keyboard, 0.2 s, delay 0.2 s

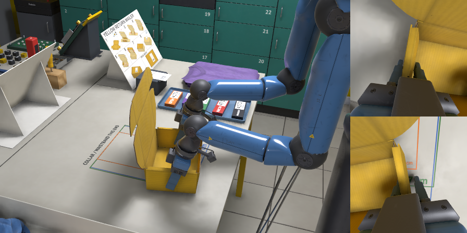R 34 840 1243, -31 95 3, 10 0 100, 32. L 9 842 1001, -30 95 3, 10 0 99, 32. Base. Camera 877, 1 51 86, 100 -2 0

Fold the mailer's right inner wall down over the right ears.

L> d2 r1 s1 x1
